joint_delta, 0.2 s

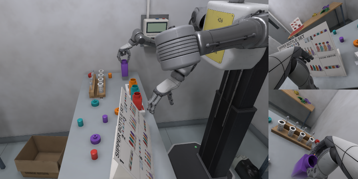R joints -2 43 8 115 34 -76 20, 521 -534 180, 0 0 -100, 98 -18 0, 34, tips 14 25 134, 26 75 136, 7 75 135, -11 45 62. L joints 83 42 -100 138 -137 98 -42, 403 139 207, 0 0 -100, -94 -34 0, 104, tips 9 10 133, 25 -112 135, 6 -113 135, -11 -113 131. Torso joints 861. Base. Camera 623 790 696, -12 -85 -51, -99 14 1

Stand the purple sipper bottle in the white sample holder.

R501500500500502498500485t502522494i498488497m499489497r500501499 Lt500500500m500500500r500500500 B500500500
